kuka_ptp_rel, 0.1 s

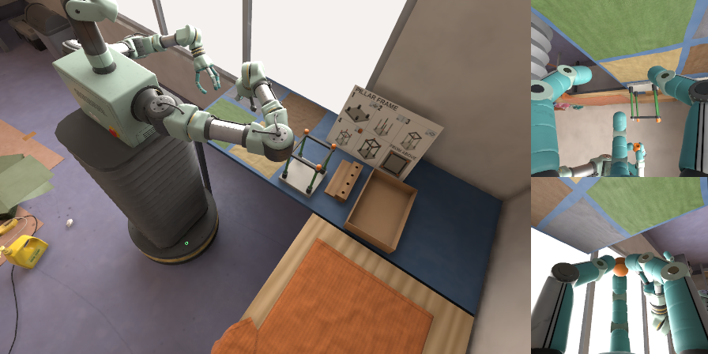R joints 98 75 -88 133 -107 73 105, 417 -238 1082, 34 44 -83, -46 85 26, 14, tips 0 -14 147, 14 8 146, -13 7 146. L joints 60 25 -58 99 122 -96 -77, 448 -20 973, -21 -63 -75, 95 6 -31, 70, tips 0 43 147, 37 -21 147, -37 -21 147. Torso joints 406. Base. Camera -296 -799 1875, 46 26 -85, 59 -81 7

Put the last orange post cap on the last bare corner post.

R: PTP_REL {A1 0.85, A2 1.50, A3 -0.13, A4 -0.94, A5 0.01, A6 3.33, A7 -2.36}
R: GRIP(0.6)
L: PTP_REL {A1 1.20, A2 -0.43, A3 -1.33, A4 1.20, A5 -1.44, A6 -0.99, A7 1.32}
L: GRIP(70.3)
